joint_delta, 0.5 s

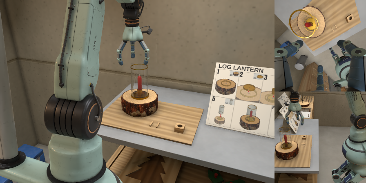R joints -6 11 92 -1 68 161, 468 46 308, 1 0 -100, -91 -42 -1, 104, tips 0 -60 146, 52 30 147, -52 30 147. Torso joints 266. Base. Camera -477 -376 642, 83 36 -43, 39 -92 -2

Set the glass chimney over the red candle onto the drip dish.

R500411647500447501501t500500500i500500500m500500500 B500500500
